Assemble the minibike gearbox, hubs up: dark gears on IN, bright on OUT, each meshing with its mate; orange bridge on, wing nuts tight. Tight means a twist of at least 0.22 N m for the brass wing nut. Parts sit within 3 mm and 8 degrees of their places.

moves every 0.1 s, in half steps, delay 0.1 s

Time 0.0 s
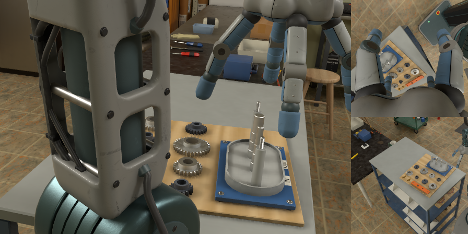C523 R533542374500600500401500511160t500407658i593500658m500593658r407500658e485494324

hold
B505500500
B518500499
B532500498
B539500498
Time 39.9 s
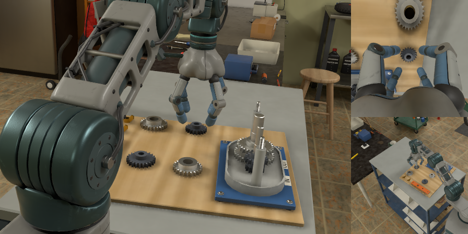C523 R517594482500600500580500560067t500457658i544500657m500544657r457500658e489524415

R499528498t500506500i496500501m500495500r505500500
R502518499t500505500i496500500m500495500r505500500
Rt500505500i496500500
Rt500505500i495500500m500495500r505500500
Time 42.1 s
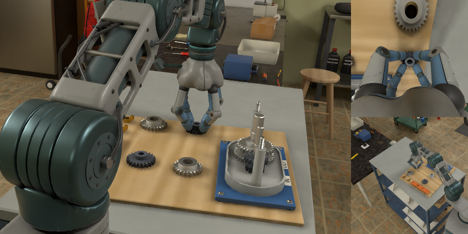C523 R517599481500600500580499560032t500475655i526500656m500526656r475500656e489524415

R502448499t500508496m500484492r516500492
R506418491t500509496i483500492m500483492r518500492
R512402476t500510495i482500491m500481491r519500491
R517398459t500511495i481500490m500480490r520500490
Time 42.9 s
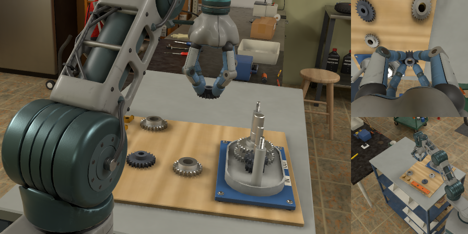C523 R523571469501600501580499560032t500475655i526500656m500526656r475500656e490513405

R547480394i475500487m500475486r525500486
R549490392t500515493i474500486m500474486r526500486
R550496394t500516492i473500485m500473485r527500485
R548502395t500517492i472500485m500472484r528500484
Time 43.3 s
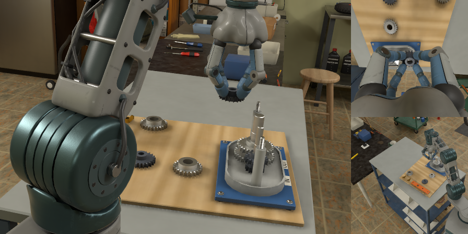C523 R533566448501600501580499560032t500475655i526500656m500526656r475500656e490502388

R541506406t500517491i471500484m500471483r529500483
R533512427t500518491i470500483m500470482r530500482
R520512457t500519490i469500482m500469481r531500481
R507508482i468500481m500468481r532500480
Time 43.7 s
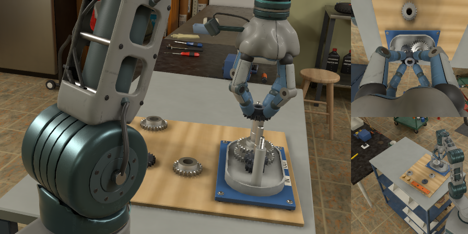C523 R541567428500600501580499560032t500475655i526500656m500526656r475500656e491498376

R500502497t500520489i467500480m500467480r533500479
Rt500521489i466500479m500466479r534500478
Rt500522488i465500478m500465478r535500477
R500500500m500464477r536500477
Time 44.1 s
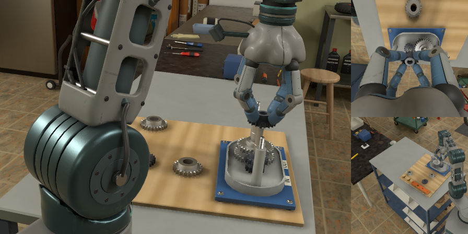C523 R542568426500600500580500560032t500475655i526500656m500526656r475500656e491497375

R500510500t500523487i464500476m500463476r537500475
R500522500
R500532500
R499538498
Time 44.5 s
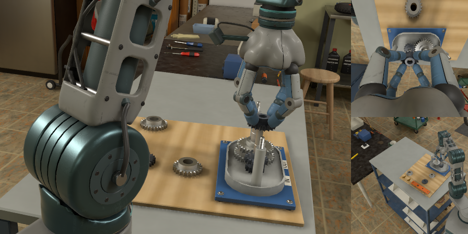C523 R542571426500600500580500560032t500475655i526500656m500526656r475500656e491498376

R499544498
R500546500
R500540500
R500530500
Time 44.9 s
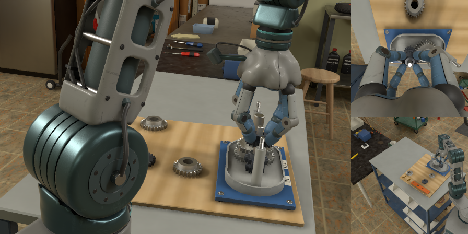C523 R542580426500600500580500560032t500475655i526500656m500526656r475500656e492498377

R500518500
hold
hold
hold
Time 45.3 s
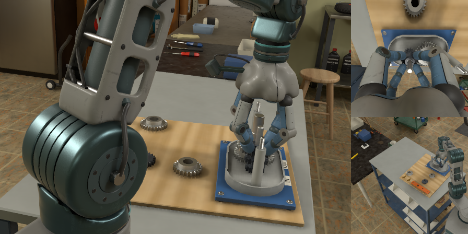C523 R542584426501600500580499560032t500475655i526500656m500526656r475500656e492498378

R500498500t500513493i475500486m500475486r525500486
R500492500t500493500i501500498m500501498r498500498
R500482500t500478502i520500501m500520501r478500501
R500460500t500475503i525500502m500525502r474500502
R498438504
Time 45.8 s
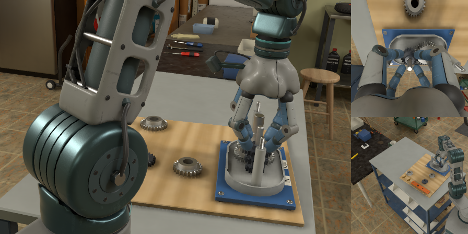C523 R542581426500600500580500560051t500463656i534500656m500533656r467500656e492498377

R481428525t500493501i510500501m500511501r490500501
R461432548t500499500m500503500
R441454571498500501500
R429478582
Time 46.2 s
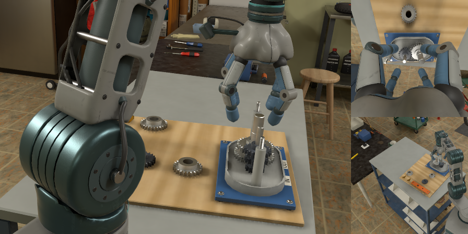C523 R537567433501600500580499560080t500451658i549500657m500549658r451500658e489498378

R424494588
R424500591
R425502590
R427504589
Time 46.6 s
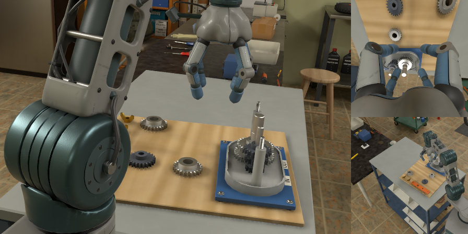C523 R521566451500600499580500560079t500451658i549500657m500549658r451500658e485501388

R426508587
R426514587
R429524585
R432538582
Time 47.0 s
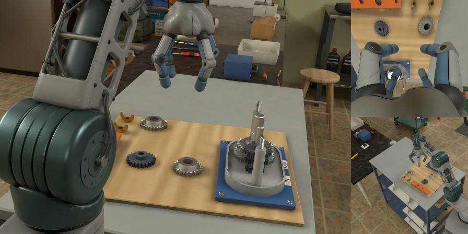C523 R506568469500600499580501559079t500451658i549500657m500549658r451500658e480507401

R437556573
R447572563
R464584545
R478586527
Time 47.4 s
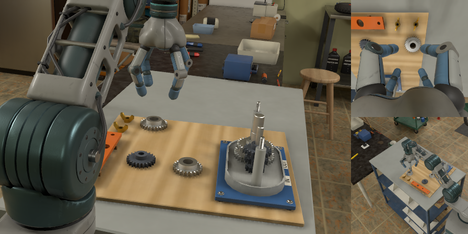C523 R493580484500600499580501559079t500451658i549500657m500549658r451500658e476517414

R491566512
R498540504
R500520500
R502510499
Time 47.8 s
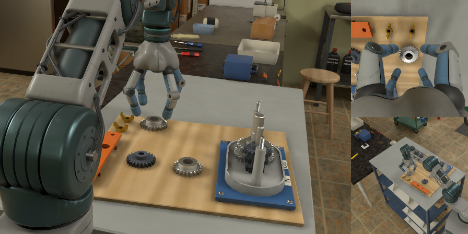C523 R491592486500600499580500560079t500451658i549500657m500549658r451500658e474520417

hold
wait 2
R500500500
hold
R500508500t500505500i495500500m500495500r505500500
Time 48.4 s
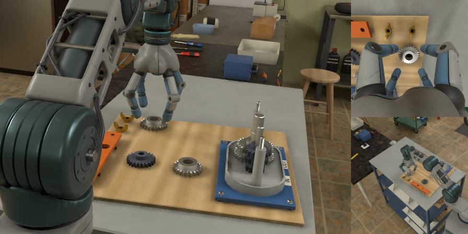C523 R492593486500600500580500560079t500451658i549500657m500549658r451500658e474520417

R499520498
R499530498t500505500i495500500m500495500r505500500
R500530497t500505500i495500500m500495500r505500500
R502522499t500505500i495500500m500495500r505500500
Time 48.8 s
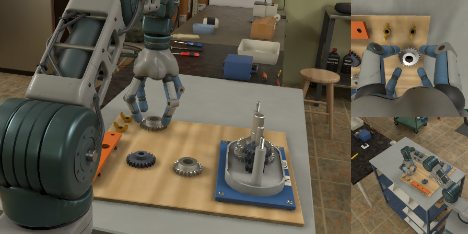C523 R491597486500600500580500560070t500456658i545500657m500545658r455500658e474520417

R500512500t500505500i495500500m500495500r505500500
Rt500505500i495500500m500495500r505500500
R500500500t500500499i495500500m500495500r505500500
Rt500501500i499500500m500499500r501500500
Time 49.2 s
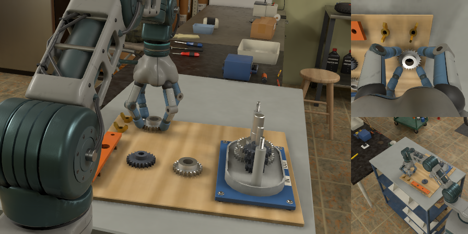C523 R491600486500600500580500560060t500461658i540500658m500540658r460500658e475521417

Rt500506498i492500497m500492497r509500497
hold
Ri492500498
Rt500505499m500494499
Rt500504499i495500499m500495499r505500499
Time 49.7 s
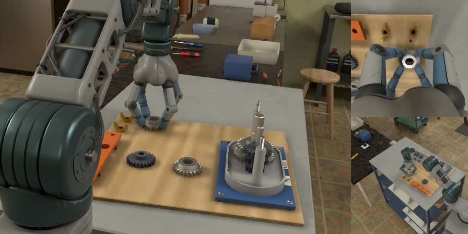C523 R491599486500600500580500560050t500465656i533500655m500533655r466500656e475521417

Rt500504499i494500499m500495499r505500499
Rt500504499i493500498m500493498r507500498
Rt500504499i492500498m500492498r508500498
Rt500505499i491500497m500491497r509500497
Rt500506499i490500497m500490497r510500497
Rt500507498i488500496m500488496r512500496
Ri487500495m500487495r513500495
R500504500t500508497i486500495m500486495r514500495
R500488500t500509497i485500494m500485494r515500494
R502468499500502500500t500510496i483500493m500483493r516500493
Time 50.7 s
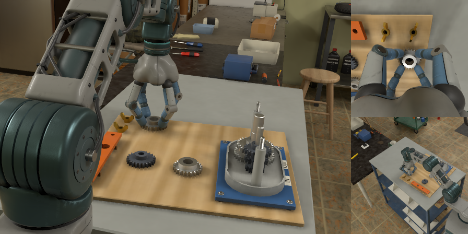C523 R491599486500600500580500560046t500467656i533500656m500532656r468500656e475521417

R505434496t500511496i482500493m500482493r518500493
R510408490500504500500i481500492m500481492r519500492
R524398482t500512495i480500491m500480491r520500491
R537402469500504500500t500513495i479500491m500479491r521500491
